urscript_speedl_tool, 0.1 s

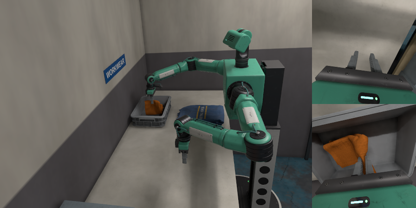R -107 875 1892, 0 100 0, -20 0 -98, 9. L 79 826 1053, 0 100 0, -19 0 -98, 34. Base. Camera 1016, -4 43 90, 100 9 0

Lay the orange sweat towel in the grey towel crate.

speedl(in_tool([0.000, 0.070, 0.070, 0.00, 0.00, 0.00]), a=5) # right
rq_move(244) # right
speedl(in_tool([0.000, 0.000, 0.000, 0.00, 0.00, 0.00]), a=5) # left
rq_move(176) # left
set_base([0.000, 0.000, 0.00])
